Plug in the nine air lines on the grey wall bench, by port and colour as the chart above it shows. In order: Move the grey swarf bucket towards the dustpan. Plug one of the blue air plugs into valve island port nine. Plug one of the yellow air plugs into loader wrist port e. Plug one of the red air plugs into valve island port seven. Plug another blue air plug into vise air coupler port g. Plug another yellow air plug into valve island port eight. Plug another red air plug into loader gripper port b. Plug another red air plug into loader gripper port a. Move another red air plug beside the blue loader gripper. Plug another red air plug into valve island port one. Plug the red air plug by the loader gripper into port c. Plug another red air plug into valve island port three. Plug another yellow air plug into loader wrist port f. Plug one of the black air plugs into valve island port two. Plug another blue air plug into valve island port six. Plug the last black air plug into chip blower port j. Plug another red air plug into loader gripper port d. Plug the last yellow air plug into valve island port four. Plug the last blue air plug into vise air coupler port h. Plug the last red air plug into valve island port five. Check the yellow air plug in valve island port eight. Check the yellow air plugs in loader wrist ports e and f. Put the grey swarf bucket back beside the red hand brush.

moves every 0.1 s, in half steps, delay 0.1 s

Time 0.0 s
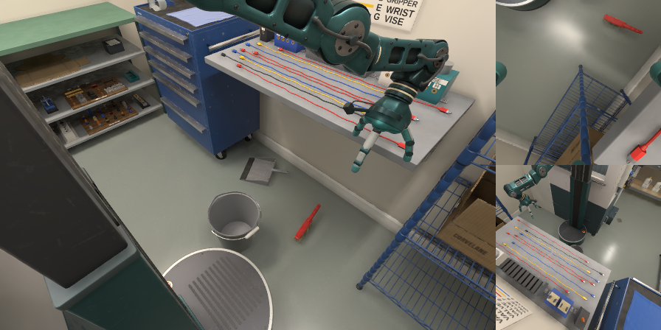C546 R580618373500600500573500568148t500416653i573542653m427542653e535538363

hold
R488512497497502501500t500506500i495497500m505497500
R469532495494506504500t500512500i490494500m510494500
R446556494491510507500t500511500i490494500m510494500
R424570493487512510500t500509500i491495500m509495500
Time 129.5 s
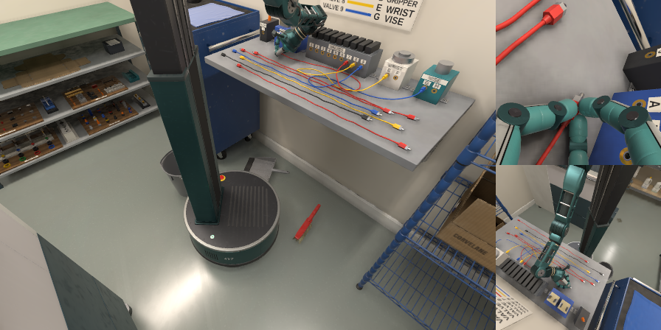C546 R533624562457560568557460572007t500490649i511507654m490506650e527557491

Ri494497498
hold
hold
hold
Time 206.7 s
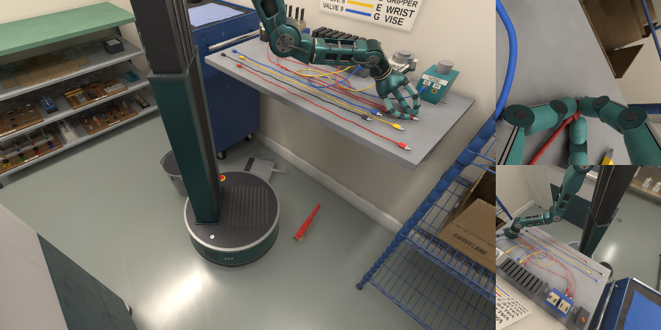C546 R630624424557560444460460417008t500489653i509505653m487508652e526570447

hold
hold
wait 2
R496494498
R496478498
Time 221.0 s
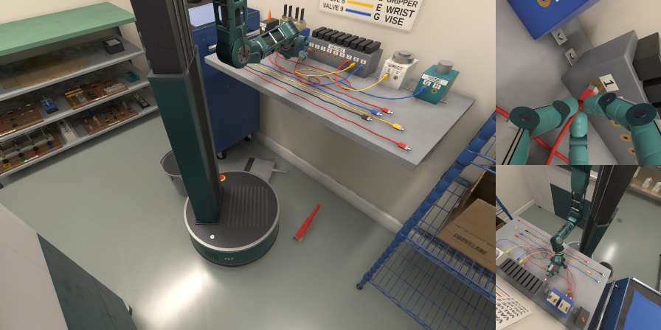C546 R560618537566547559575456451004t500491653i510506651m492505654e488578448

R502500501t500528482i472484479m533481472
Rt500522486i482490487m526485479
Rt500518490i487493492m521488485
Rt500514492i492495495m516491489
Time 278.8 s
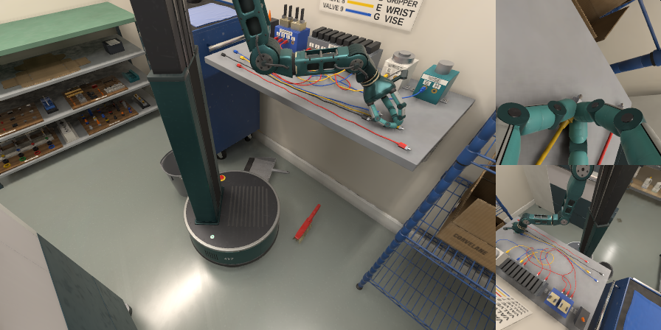C546 R614624411548559435447460425000t500489649i502501649m489506650e512583446

hold
Ri511506506
Ri516509508
Ri518510508
Ri507504503
Ri496498499
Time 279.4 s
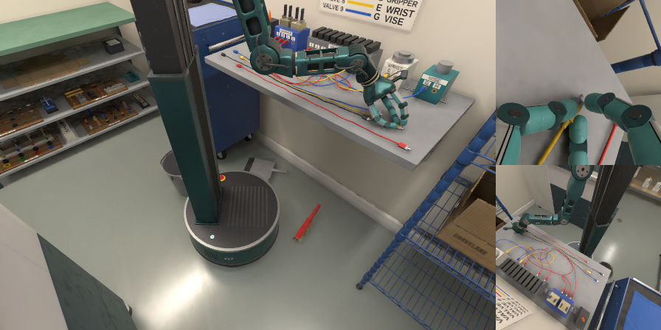C546 R614624411548559435447460425011t500490648i516509656m490506650e512583446

Ri492495497
hold
hold
hold
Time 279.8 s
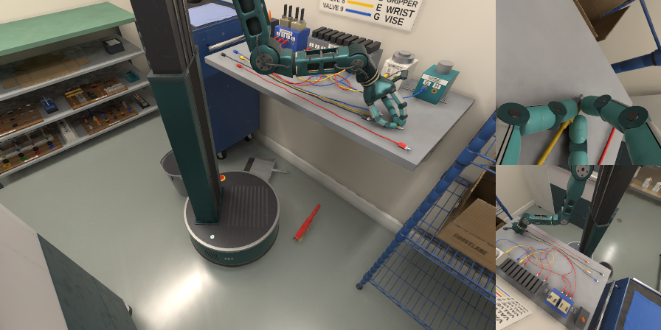C546 R614624411548560435447460425005t500490648i510505654m490506650e512583446

R497490503
R497468503501498503500
R505450509500486500500
R508448517500472500500
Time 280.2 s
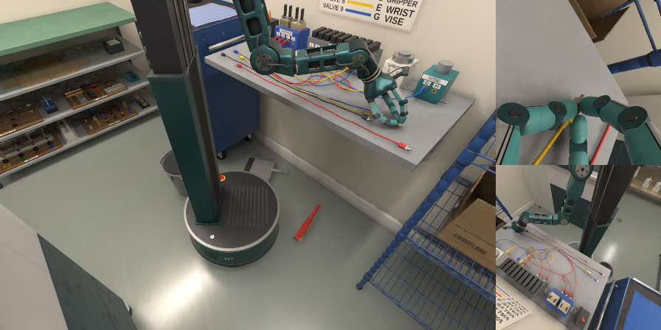C546 R614620412548561436449460424005t500490648i509505653m489506650e512583446

R512456527500460500500
R516464533500450500500
R520468535500446500500
R520470535500446500500
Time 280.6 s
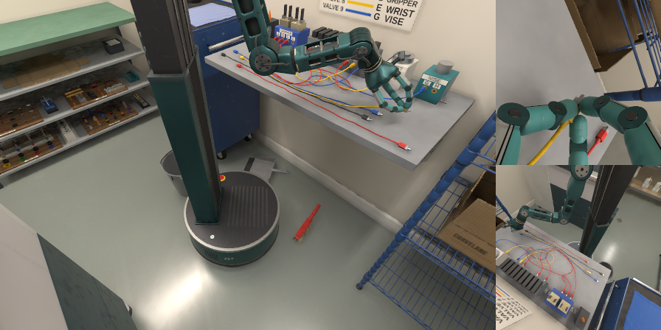C546 R617611418565560454474460412005t500490648i509505653m489506650e512583444

R520472535500446500500
R517476536500446500500
R513482540500446500500
R506490546500446500500
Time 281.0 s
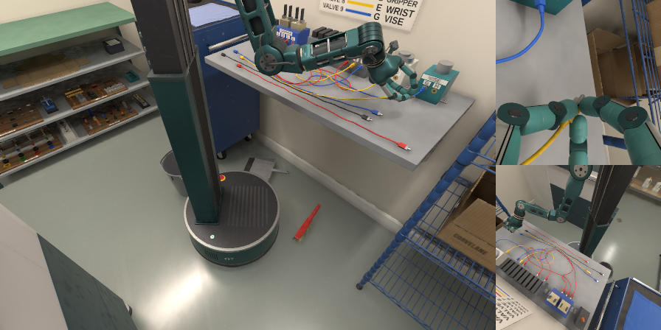C546 R621606427578560481509460409005t500490648i509505653m489506650e516581441

R502498551502446501500
R499502552502446501500
R498506556500446500500
R499506558500446500500
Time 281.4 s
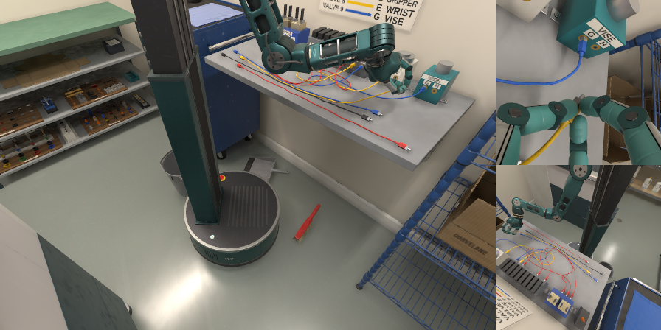C546 R621605438579560512542460419005t500490648i509505653m489506650e522579438

R501508559499448502500
R501510557498450504500
R506518557498458506500
R510526557498466506500
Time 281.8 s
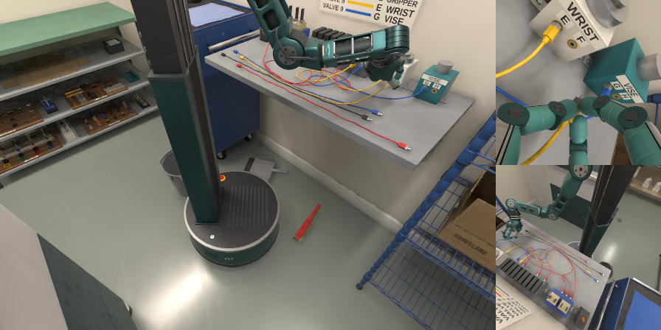C546 R621607451569561539569460439005t500490648i509505653m489506650e529575437

R515528552496474505500
R520524546496482505500
R523520536
R523516527499498502500
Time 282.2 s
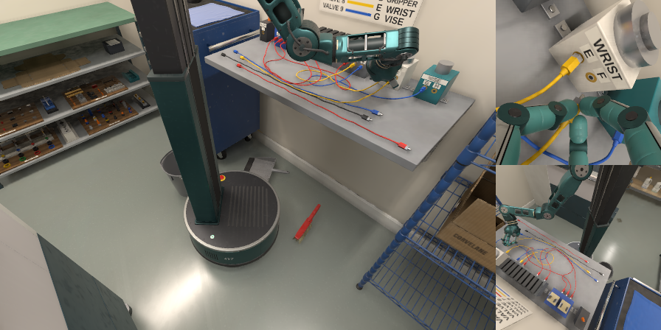C546 R624613461560564548579462453005t500490648i509505653m489506650e538570439

R515510515
hold
R500500500
hold
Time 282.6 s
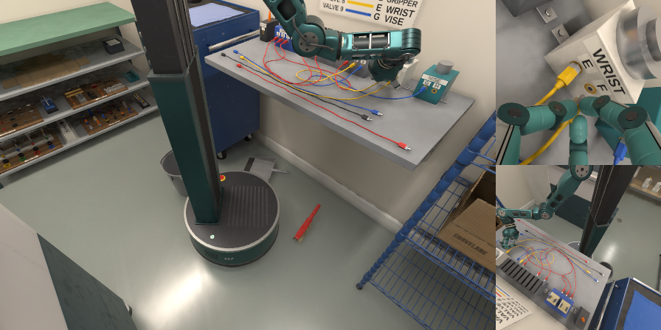C546 R627614464559565548580462453005t500490648i509505653m489506650e542567440

hold
hold
R505500504500504500500
R509500508499508502500
R514500513499508502500
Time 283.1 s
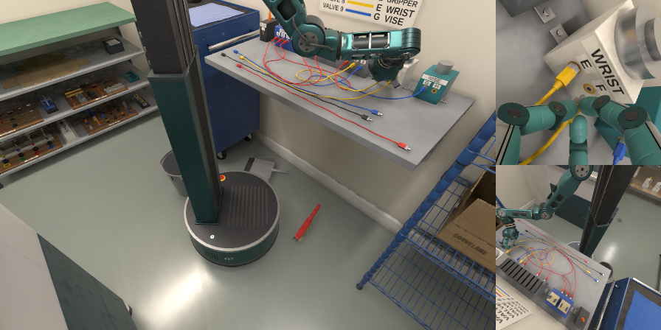C546 R627614465560565547579462451005t500490648i509505653m489506650e542567440

R516500513500506500500
R516500513
R516498513
R519496517
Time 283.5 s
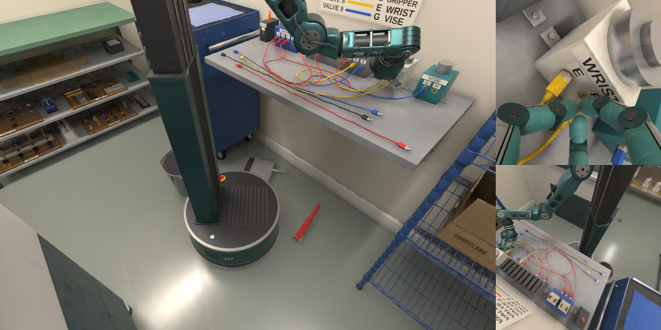C546 R630615467561565545577463449005t500490648i509505653m489506650e543566442

R523496518
R521496518
R518498514
hold
